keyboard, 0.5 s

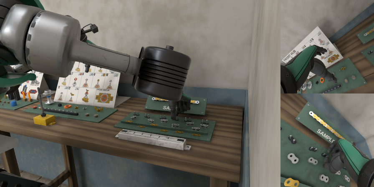R 129 355 835, 0 100 0, 45 0 89, 6, tips 17 32 106, 18 62 108, 6 44 74, -10 40 66, -21 39 60. L -218 147 989, 0 100 0, -43 0 -90, 96, tips 15 12 123, 21 -106 124, 4 -106 125, -13 -107 122, -28 -104 102. Base. Camera 370, -2 28 96, 100 6 0

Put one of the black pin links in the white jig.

R> a1 f10
